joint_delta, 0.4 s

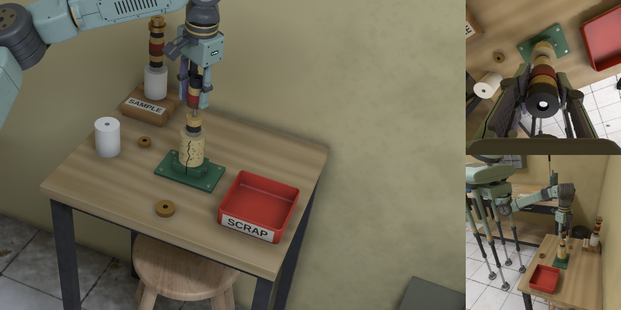R joints -35 107 75 80 75 107 142, 772 -66 214, 0 0 -100, -19 -98 0, 35. Torso joints 562. Camera -56 -686 920, 66 41 -64, 59 -80 10

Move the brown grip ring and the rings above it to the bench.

R531560472410473560532491
